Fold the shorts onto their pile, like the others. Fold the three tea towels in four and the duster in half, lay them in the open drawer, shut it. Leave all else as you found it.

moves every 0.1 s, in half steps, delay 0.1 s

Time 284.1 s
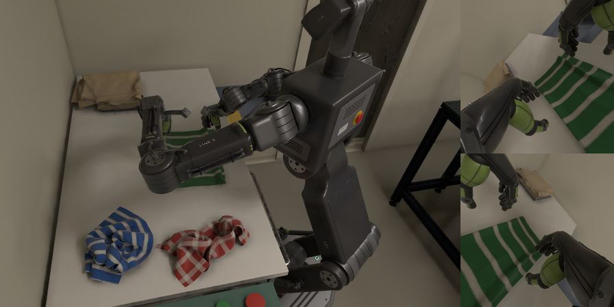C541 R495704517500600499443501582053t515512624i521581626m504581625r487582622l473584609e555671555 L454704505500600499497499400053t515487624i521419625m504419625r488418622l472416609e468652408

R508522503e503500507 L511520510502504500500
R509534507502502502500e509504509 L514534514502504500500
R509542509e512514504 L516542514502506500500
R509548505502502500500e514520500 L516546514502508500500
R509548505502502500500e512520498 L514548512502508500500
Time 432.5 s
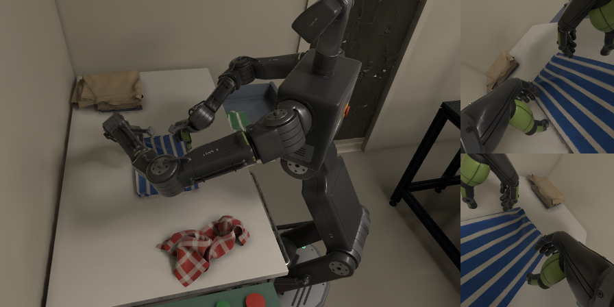C541 R469718510499600502443498582054t515513624i521581625m504582625r487582622l473584610e522659553 L428718498501600503494503400053t515487624i521419625m504418626r487418622l472416609e470663415

R504550501e514540490 L504550501
R502548500e516544488 L504548501
R502538500 L504538501
R502526500 L504526501
R502512500 L504510501
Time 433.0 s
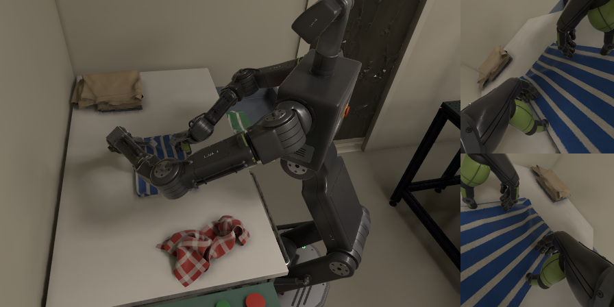C541 R469731510499600501443499582054t515513624i521581625m504582625r487582622l473584610e526670551 L429731499500600502494502400053t515487624i521419625m504418626r487418622l472416609e472668418

hold
hold
L502498500
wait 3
R502498502
hold
R502498502
hold
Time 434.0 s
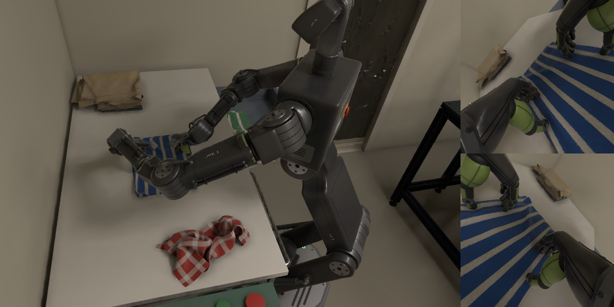C541 R469732510499600501443499582054t515513624i521581625m504582625r487582622l473584610e527671551 L429732499500600502494502400053t515487624i521419625m504418626r487418622l472416609e472669418

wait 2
R502500500 L504500501
R502502500 L504502501
R504504501 L502504500
L502504500
R502502500 L502506500498500500500
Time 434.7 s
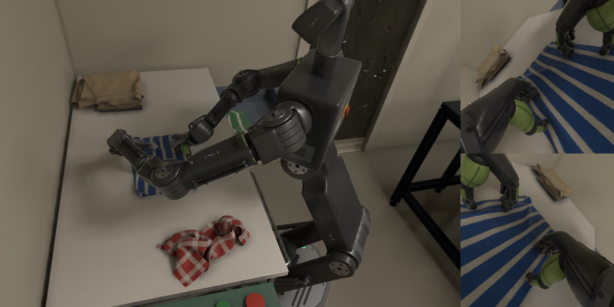C541 R469733510499600501443499582053t515513624i521581625m504582625r487582622l473584610e527671551 L429733499500600502494502400053t515487624i521419625m504419626r487418622l472416609e473669419

hold
Rt501499500
hold
Li500499500
R502502502500500500500
Rt501504500i500498500m500499500r500494500l500494500 Lt500495500i500502500m500501500r500506500l500506500
Rt501513499i500493500m500497500 Lt500487499i500506500m500503500
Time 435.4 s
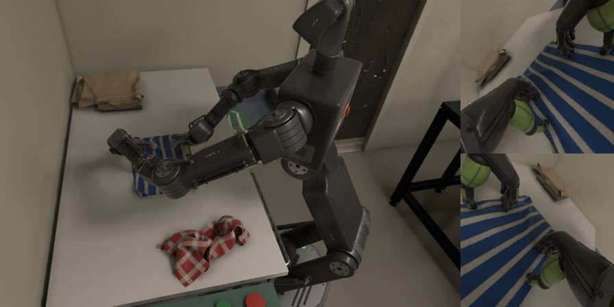C541 R469733510499600501443499582054t515513624i521581625m504581625r487582622l473584610e527671551 L429733499500600501494501400054t515488624i521419625m504419625r487418622l472416609e472669419

R502502500t502522497i500489499m500495499 L504504501t501479497i500510499m500505499
Rt502522496i500489498m500493499r500497500l500497500 Lt501480497i500511499m500506499r500503500l500503500
Rt501516496i500490498m500492499r500495500l500495500 Lt501484497i500511499m500507499r500505500l500505500
Rt500505499i500495499m500494500r500493500l500493500 L505504497t500495499m500506500r500507500l500506500
R502502500t499497502i500498501r500493500l500494500 L505504497t500501501i500505500m500505500r500507500l500507500
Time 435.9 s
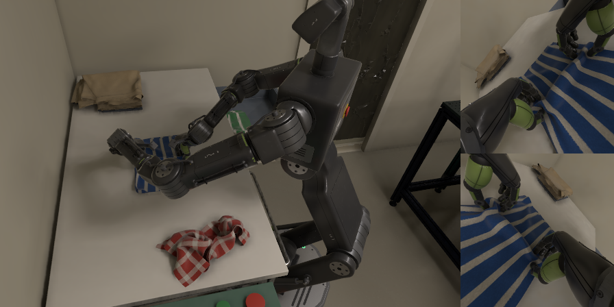C541 R468733510499600501443499582019t516536620i521568624m504574624r487574622l472575610e527672551 L429733499500600502494502400022t516465621i521430625m504426624r487427622l472425609e472670419

Rt499494503i500500501m500498501r500495500l500495500 Lt499505502r500506500l500506500
Rt499494502i500501501r500497500 Lt499505502i500501500r500505500l500505500
Rm500498501r500497500l500496500 L502506498t500505501m500501500
R504504501t500495502 Lt500504501m500501501r500503500l500502500
Rr500498500
R504504501t500495501i500502500r500499500l500500499 Lt500504501i500499501r501500500
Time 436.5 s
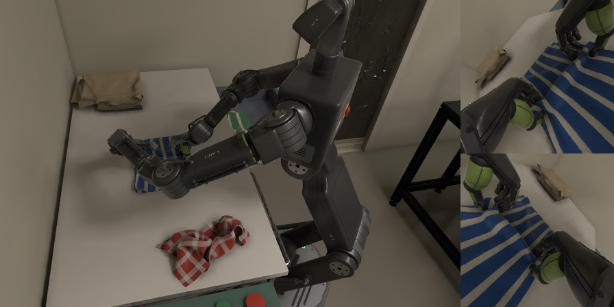C541 R468733510499600501443498582022t515531623i521567625m504571625r487566622l472567610e527672550 L429733499500600502494502400023t515470623i521433624m504431625r487436622l472433609e473670419

R502504500t500492501i500504500m500501500r500504500l500504500 Lt500506501i500497501m500498500r500495500l500496500
R502502500t500489501i500505500m500503500r500508500l500508500 L505506497t500509501i500494501m500496500r500491500l500492500
Ri500505501r500509500l500509500 Lt500509501m500495501r500491500l500491500
Rt500490502m500503501 Lt500509501i500493501m500496501
Rt500491501m500503500 Li500494500
Rm500502501 Lt500507500i500495500
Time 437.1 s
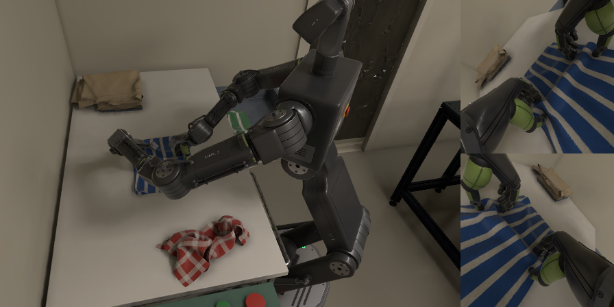C541 R468733510499600501443499582034t515524624i521573625m504573625r487574622l472576609e527671550 L429733499500600502494502400034t515477624i521429625m504427625r488427622l472425609e473670419

Rt499493501 L504506499i500496500
Rt500503500i500498500m500499500r500494500l500494500 Lt500497500i500502500m500501500r500506500l500506500
Rt500513498i500494499m500497499 L504504499t501487498i500506499m500503499
Rt501521496i500490498m500495499 Lt502478496i500511499m500505499
R502502502t502522495i499490498m500495499l500498500 Lt502477494i500512498m500506498
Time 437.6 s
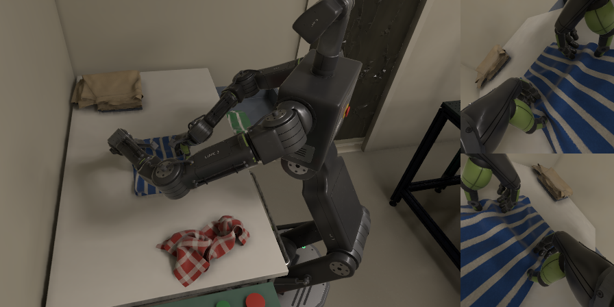C541 R468733510499600500443499582035t515522624i521572625m504573625r487570622l472572609e527671550 L429733499500600501494501400036t515478624i521427625m504427625r488430622l472428609e473670419

Rt502517495i499491498m500494499r500497500l500497500 L504504501t501483495i499510498m500505499r500502500l500501500
R502500500t501508498r500496500l500496500 Lt500492498i499507499m500505500r500503500l500503500
R502500500t499499501i500498500m500497500r500495500l500495500 L504504499t500501502i500503500m500502501r500504500l500504500
R502502500t499494503i500500501m500499501r500496500 Lt499506503i500500501r500504500l500504500
Rt499492503r500497500l500497500 Lt499507503m500501501r500504500l500504500
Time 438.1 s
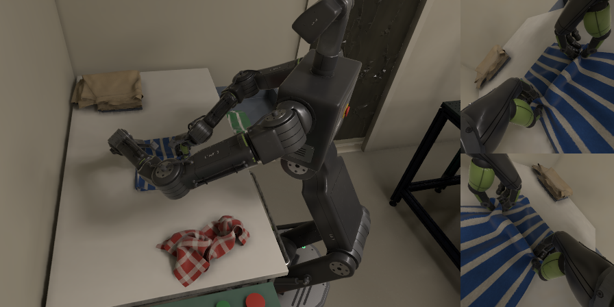C541 R468733510499600501443499582006t517543620i520562623m504566624r487565622l472567609e527672550 L429733499500600502494502400005t516457619i521438624m504435624r488434622l472432609e473670419

Rt499493502i501502501r500498500l500497500 Lt499506503l500504500
Rt499495502r500498500 L502506498t500505502i500499501r500503500
Rt499495502 Lt500504501
Ri500502501 Li500498501r500501500
Rt500494502i500502501m500500501r500502500l500502500 Lt500505501i500497501m500499501r500498500l500497500
Rt500492502i500503501r500505500l501505500 L505506497t500507501i500496501m500498501r500494500l500494500
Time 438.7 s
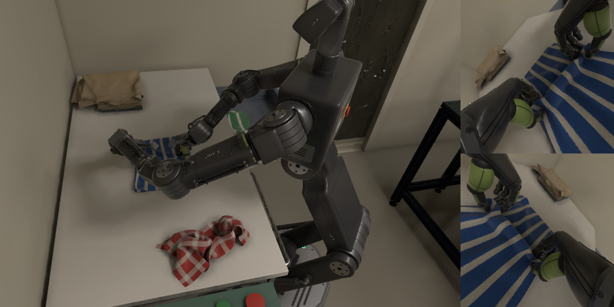C541 R468733510499600501443499582013t515536623i521563625m504566624r487561622l472563609e527672550 L429733499500600502494502400013t515465623i521438624m504436625r488439622l472437609e473670419

Rt500491502m500501501r500506500l501506500 Lt500507501i500495501r500494500
Rt500491501i500504500 Lt500507501i500495501m500498500
R502502500t499490501i500503500l500502500 Lt500506501i500495501m500498500
Rt499491501i500503500 Li501495501
Rt500492501i500501500 L504506499t500505501i501495501m500498501
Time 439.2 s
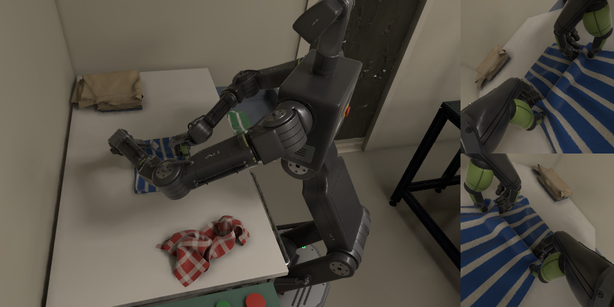C541 R468733510499600501443499582021t515530624i521566625m504566625r487567622l473569609e527671550 L429733499500600502494502400021t515471624i521436625m504434625r488433622l472432609e473670419

Rt500502500i500499500m500499500r500494500l500495500 Lt500498500i501500500m499500500r500506500l500505500
Rt501513497i500494499m500497499 L504506499t501488497i500506499m500503499
Rt502521494i499490497m500495498 Lt502479494i499510497m500505498
Rt502521493i499490497m500495498l500498500 L504504501t502479493i499511497m501505498
R502500500i500492498m500496499r500499500l500498500 Lm500504499l500502500
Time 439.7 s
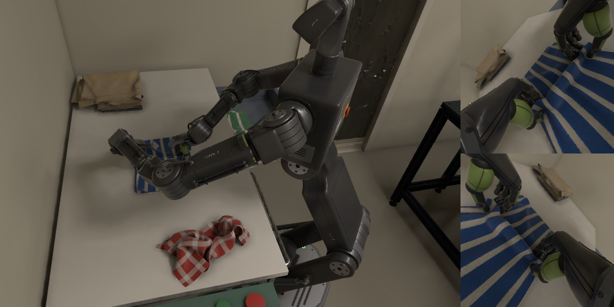C541 R468733510499600501443499582011t516537622i521562624m504564624r487562622l473564609e527672550 L429733499500600502494502400010t516463622i521439624m504436624r488439622l472436609e473670419

Rt501508497m500497500r500499500 L504502499t501492497m500503500r500501500
R502500500m500497500l500498500 L504504499t501492497i500506498m500504500r500502500
R502502500t501508497i500493498m500496499r500498500l500498500 Lt501491497i500507498l500502500
Rt501507498r500498500l500498500 Lt501492497r500503500
Rt500506499i499495499m500497500r500498500l500498500 Lt500493498i500506499l500502500
Rt501509497i499493498m500497499r500498500 L504506499t500491497i499508498m500504499
R500504500t501510496i499492498m500496499r500498500l500498500 Lt500490496i499509498r500502499l500502500
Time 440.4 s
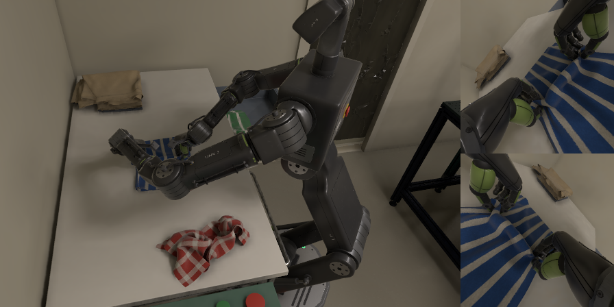C541 R468733510499600501443499582001t516544621i521560624m504560624r487559622l472560609e527672550 L430733499500600502494502400002t517457621i521441624m504439624r488441622l472440609e473670419

R500504500t501511496m500495499r500498500 Lt501489495m500505499
Ri500491497 Lt501488495i500509497r500502500
R500502500l500499500 L504508499r500502500l500501500
Rt501512495i500490497m501495498r500499500l500499500 Li500510497m500504499
L507506497t501487495l500501500
Rr500499500l500499500 Lr500502500
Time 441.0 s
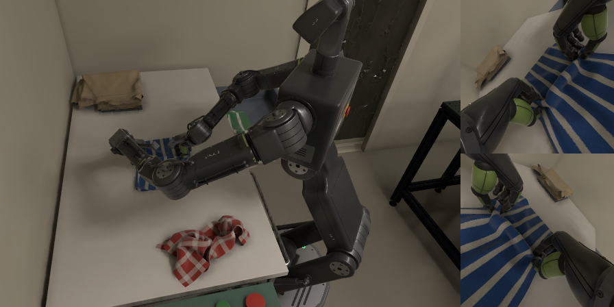C541 R467733510499600501443499582000t516544621i521560624m504559624r487556622l472558609e526672549 L430733499500600502494502400001t517457621i521442624m504441624r487443622l472442609e473670419

L504506499i500510496m500505498l501502500
R502502500r500499500 Lt501486494i500511496r500502500
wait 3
R502496500 L504500499
R502490500m500494498 L504494499
R502480500i500489496 L502484498
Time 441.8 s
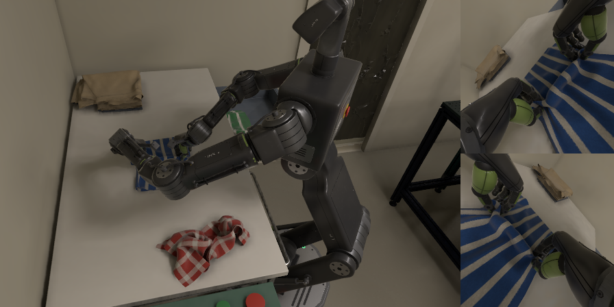C541 R467733510499600501443499582000t516544621i521560625m504559624r487555622l472557609e526671550 L430733499500600501494501400000t517457622i521442625m504442624r487445622l473444609e473670418

R504472501 L502474498
R506470503t501513494l500499500 L504470501
R504470503 L504470501
R502470502 L502470500
R504472501 L500470500
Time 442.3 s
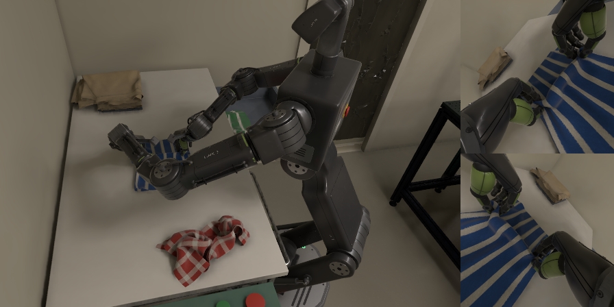C541 R468727510499600501443499582000t517544621i522559625m504559625r487555622l472557609e526669551 L430727499500600501494501400000t517457622i521442625m504442624r487445622l473444609e472667417

R504472501 L502470500
R504472501 L502472500
R504476501 L502476500
R502482500e496486501 L502482502
L502490502
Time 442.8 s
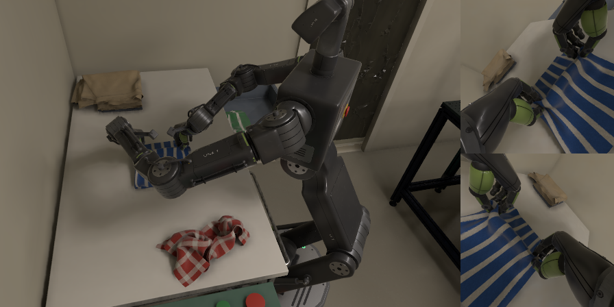C541 R468720510499600501443499582000t517544621i522559625m504559625r487555622l472556609e525667552 L430720499500600501494501400000t517457622i521442625m504442624r487445622l473444609e471665415

hold
L504498501
R504498501498500500500
hold
hold
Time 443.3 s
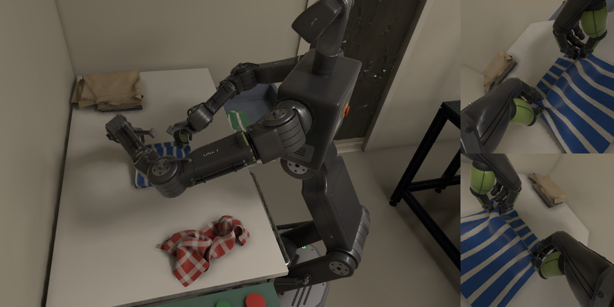C541 R468719510500600500443499582000t517544621i522559625m504559625r487555622l472556609e525665553 L430719499500600501494501400000t517457622i521442625m504442624r487445622l473444609e471664415

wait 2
R502496500 L504494501
R504486501502500500500 L504486501
R506474503504500503500 L504474501502500500500
R508462503504502503500 L504460503506498501500
R510454503506502503500 L506450503508498501500
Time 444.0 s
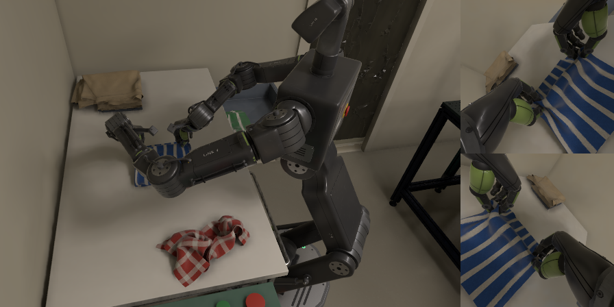C541 R468715510499600502443498582000t517544621i522559625m504559625r487555622l472556609e524664553 L430716499500600502494502400000t517457622i521442625m504442624r487445622l473444609e471663415

R512450502507500505500 L508446501506498501500
R512448504505500505500e487462504 L508446503506500499500
R511448506506502503500e485446508 L508446503508500499500
R511450506506502503500e485446504 L508448503506498501500e496480489
R514450504506502503500e490456502 L509448505506498501500e495480491
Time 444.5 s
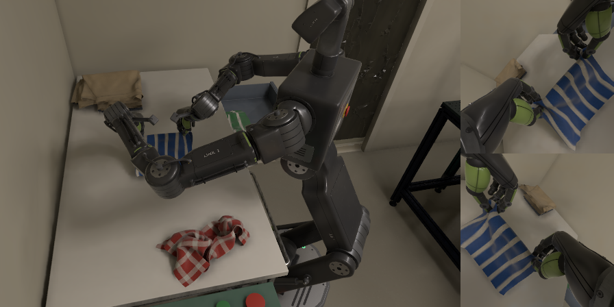C541 R470702511495600507444491583000t517544621i522559625m504559625r487555622l472556609e522656554 L431702500500600509495509401000t517457622i521442625m504442624r487445622l473444609e470660411

R516448504508502503500e492452503 L509448505508498499500e497484492
R515448506508502503500e492440503 L512448504508498499500
R513450506506500503500e493432503 L512448504506500499500
R511460506504500503500e496442501 L510458503504500501500
R511470506504502503500e498460500 L507470505504500501500
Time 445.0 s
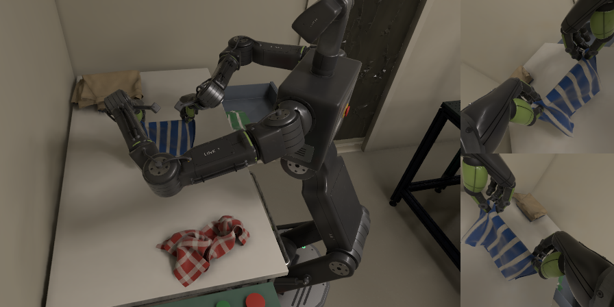C541 R473688512491599513446484582000t517544621i522560625m504559625r487555622l472556609e519640555 L433688501500599515497515401000t517457622i522442625m504442624r487445622l473444609e470655408

L506484503
R504492503
hold
hold
hold
